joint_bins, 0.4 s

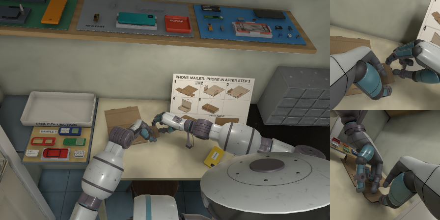R joints 82 34 -86 99 34 -12 31, 713 137 44, 29 49 -82, 40 72 57, 14, tips 18 32 154, 24 78 154, 9 54 93. L joints 30 31 -11 115 43 -65 58, 670 162 25, 7 -71 -70, -95 -26 17, 19, tips 21 -30 153, 23 -84 154, 9 -54 92. Torso joints 489. Base. Camera -101 236 1122, 65 -10 -75, -2 -99 11

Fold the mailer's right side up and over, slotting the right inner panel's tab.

126 125 132 129 126 122 129 3 130 132 127 128 128 128 128 128 128 128 128 128 127 128 128 128 58 128 128 128 127 127 128 128 128 128 128 128 128 128
